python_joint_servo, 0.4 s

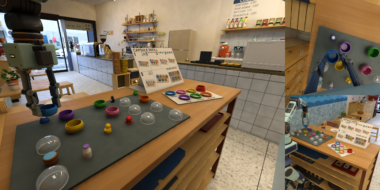R joints -23 52 4 59 -4 68 -3, 616 278 97, 1 0 -100, 50 -87 0, 52. Torso joints 345. Base. Camera 135 304 272, 69 -63 -35, -67 -74 1
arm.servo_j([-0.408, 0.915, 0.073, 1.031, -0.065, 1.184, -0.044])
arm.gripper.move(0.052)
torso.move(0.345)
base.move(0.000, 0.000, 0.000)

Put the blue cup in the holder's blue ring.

arm.servo_j([-0.306, 0.783, 0.015, 1.259, -0.017, 1.095, 0.070])
arm.gripper.move(0.048)
